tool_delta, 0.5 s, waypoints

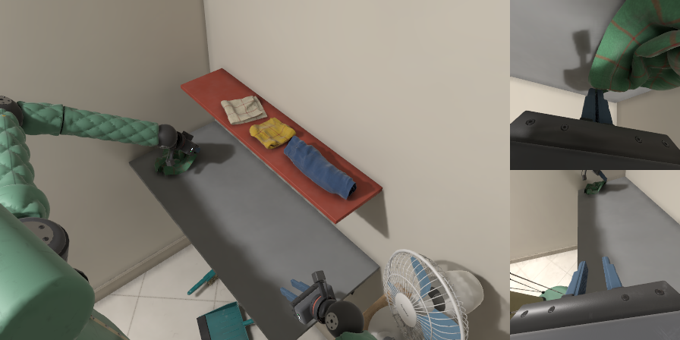R 97 1008 514, -53 53 66, 78 0 63, 28. L -237 1091 1162, 40 77 50, -77 -2 64, 2. Base. Camera 1164, 0 72 69, 100 0 0

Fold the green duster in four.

R500500500 L501464426501482495501 B500500500
